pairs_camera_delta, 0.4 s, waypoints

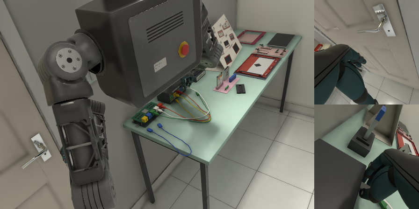R 194 -122 1679, 13 78 61, 65 -53 55, 12, tips 14 32 124, 23 58 126, 6 59 125, -10 43 56. L -308 194 1042, 15 80 57, 96 -25 10, 96, tips 15 12 123, 21 -106 124, 4 -106 125, -13 -107 122. Base. Camera 949, -14 -81 -58

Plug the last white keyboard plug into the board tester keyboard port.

R: position x=-13 y=-3 z=+5 rotation rx=+0.9 ry=+1.0 rz=+1.3 grip=-12 thumb thumb_x=+5 thumb_y=+31 thumb_z=-13 index index_x=-3 index_y=-18 index_z=-7 middle middle_x=+0 middle_y=-14 middle_z=-7 ring ring_x=+0 ring_y=+0 ring_z=+1 | L: position x=-1 y=+0 z=+0 | base forward=+0 left=+0 turn_left=+0.0
